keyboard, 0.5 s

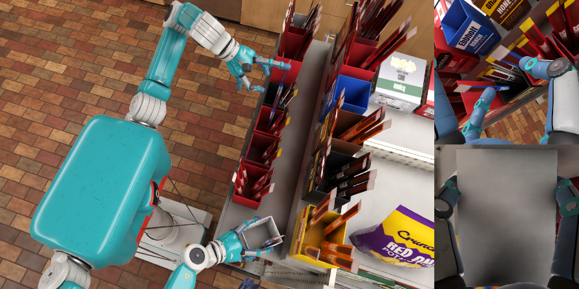R 102 908 87, 81 50 30, 8 -61 79, 111, tips 0 -63 125, 62 0 125, 0 61 125, -62 0 125. L 125 690 495, 73 64 -23, -31 0 -95, 43, tips 0 28 123, 96 0 108, 0 -28 123, -93 0 111. Camera 974, -1 92 40, 100 1 0

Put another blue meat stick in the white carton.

R> x15 thumb 0 -1 0 index 0 -1 -1 ring -1 0 0 L> d36 f29 s12
